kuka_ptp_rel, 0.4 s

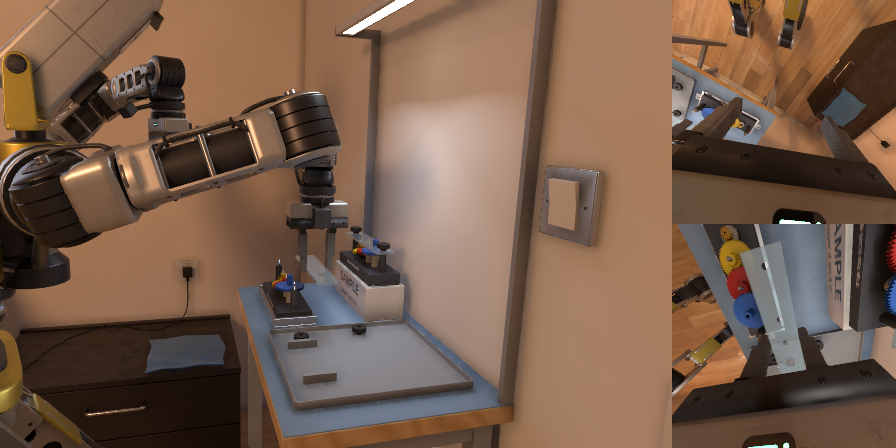R joints 111 27 -112 88 -71 80 -15, 486 -122 916, 0 0 -100, 94 -35 0, 39. L joints 129 44 -90 121 -52 98 -100, 292 137 1063, 0 0 -100, 0 100 0, 110. Torso joints 322. Base. Camera -40 -886 1168, 59 79 -18, 80 -59 3

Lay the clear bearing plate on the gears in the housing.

R: PTP_REL {A1 -0.45, A2 -10.42, A3 0.53, A4 -2.89, A5 2.04, A6 -1.92, A7 6.86}
R: GRIP(29.3)
L: PTP_REL {A1 0.09, A2 -0.06, A3 0.06, A4 -0.13, A5 0.11, A6 0.10, A7 -0.01}
SET_torso({t1 -0.9})
